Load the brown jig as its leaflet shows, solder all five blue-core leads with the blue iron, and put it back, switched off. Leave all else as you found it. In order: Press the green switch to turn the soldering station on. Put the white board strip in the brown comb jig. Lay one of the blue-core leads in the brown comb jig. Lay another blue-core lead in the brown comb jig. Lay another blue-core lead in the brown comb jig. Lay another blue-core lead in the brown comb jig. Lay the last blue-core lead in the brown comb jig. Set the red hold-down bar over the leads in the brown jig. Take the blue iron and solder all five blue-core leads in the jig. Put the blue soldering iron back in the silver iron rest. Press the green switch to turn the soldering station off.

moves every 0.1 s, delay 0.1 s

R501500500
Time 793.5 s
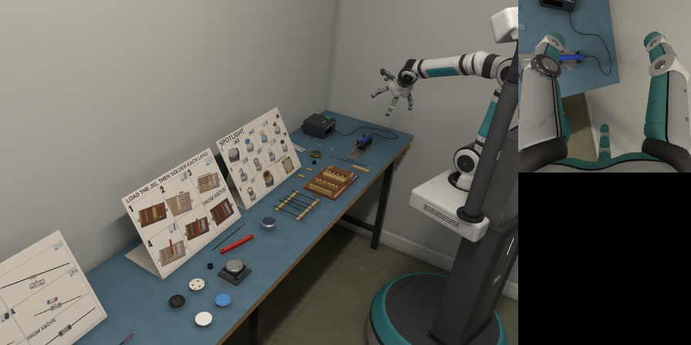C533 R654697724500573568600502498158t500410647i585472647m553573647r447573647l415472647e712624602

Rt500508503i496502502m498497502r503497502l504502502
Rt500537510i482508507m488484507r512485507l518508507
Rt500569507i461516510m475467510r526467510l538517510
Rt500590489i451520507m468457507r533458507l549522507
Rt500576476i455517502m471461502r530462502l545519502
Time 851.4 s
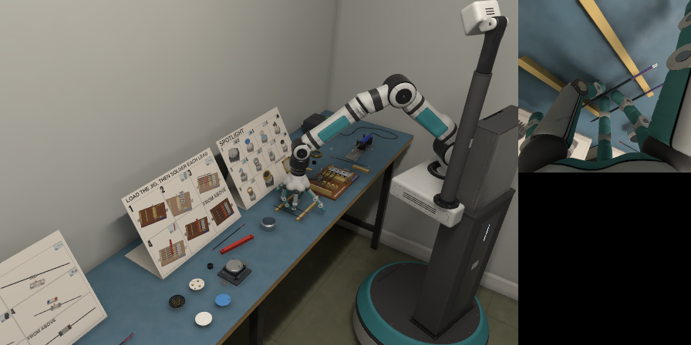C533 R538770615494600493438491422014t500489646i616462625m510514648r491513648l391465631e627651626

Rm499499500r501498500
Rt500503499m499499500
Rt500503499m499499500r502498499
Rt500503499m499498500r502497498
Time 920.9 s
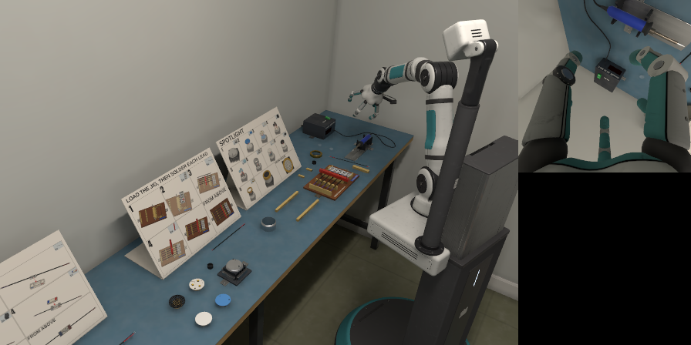C533 R625715739481579559405500470144t500422652i577475649m548566648r453566648l423475648e651631607

Rm503504499r497504499
hold
hold
hold
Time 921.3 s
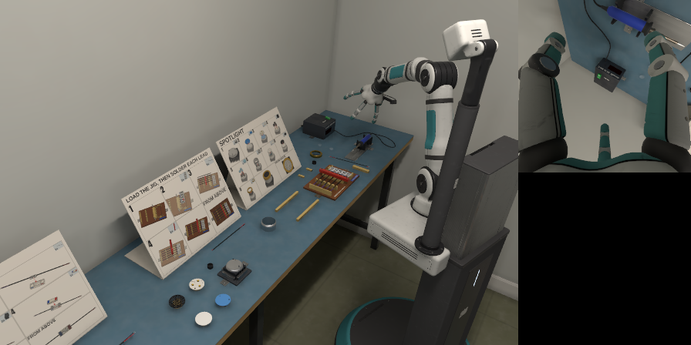C533 R625715739481579559405500470158t500410646i586472647m553573647r447573647l415472647e651631607

hold
hold
hold
hold
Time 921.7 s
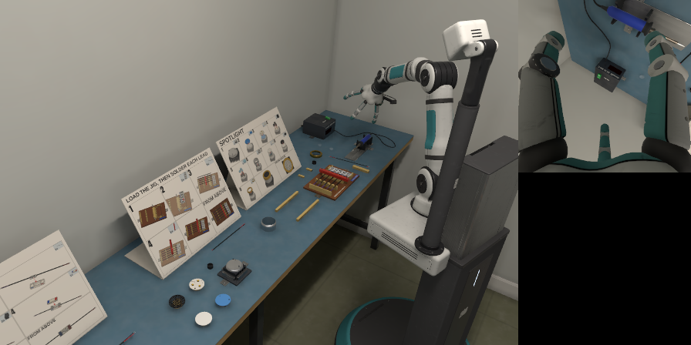C533 R625715739481579559405500470158t500410646i586472647m553573647r447573647l415472647e651631607

hold
hold
hold
hold
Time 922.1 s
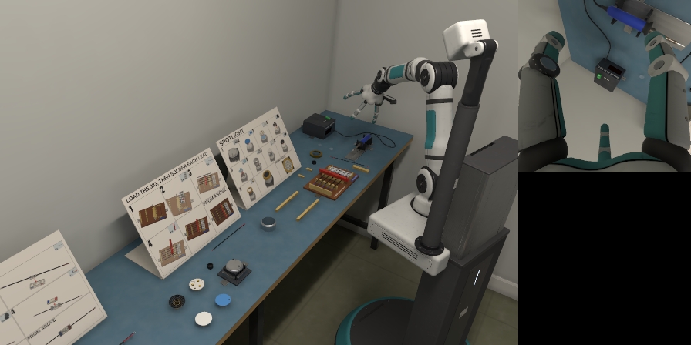C533 R625715739481579559405500470158t500410646i586472647m553573647r447573647l415472647e651631607

hold
hold
hold
hold
